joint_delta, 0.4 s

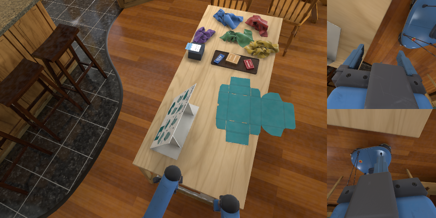R joints -1 -7 109 0 -103 2, 393 -207 114, 0 0 -100, 0 -100 0, 0. L joints -23 17 82 0 -99 -67, 500 35 119, 0 0 -100, -100 0 0, 90. Torso joints 724. Base. Camera 301 -3 1296, 49 10 -87, 7 -99 -7

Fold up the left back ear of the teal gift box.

R499501499500500501500 L501500499500500499500 B483401548
